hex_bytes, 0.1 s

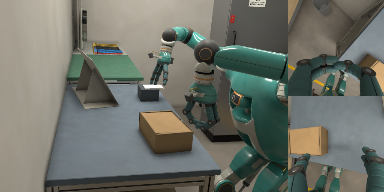R 91 374 1380, -18 93 -31, -31 25 92, 126, tips 0 -75 145, 12 74 147, -12 74 146. L 185 363 821, 1 100 0, -71 1 71, 0, tips 0 4 123, 12 -4 126, -12 -4 126. Base. Camera 566, 1 31 95, 100 -5 0

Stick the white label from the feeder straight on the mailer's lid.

800800800800800800000800800800800800800800800800800800800800800800EC48008338008007CC8008007CC8017F97FA7ED
